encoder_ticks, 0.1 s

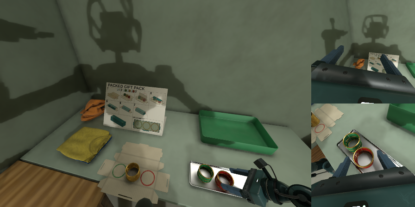R joints -47 44 23 121 -100 43 -47, 317 -333 60, 57 45 -68, 61 -79 -1, 80. L joints 48 65 31 118 -103 92 1, 376 433 629, 98 -14 -12, -16 -96 -21, 110. Torso joints 431. Base. Head -5 34. Camera 118 -7 597, 82 -7 -57, -8 -100 0
1517,2549,2306,3430,911,2542,1513,80,2597,2791,2405,3392,880,3098,2056,110,431,0,0,2048,1995,2440

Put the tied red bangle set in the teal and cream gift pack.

1553,2544,2255,3400,884,2523,1512,80,2596,2791,2405,3392,880,3098,2056,110,431,0,0,2048,1995,2440
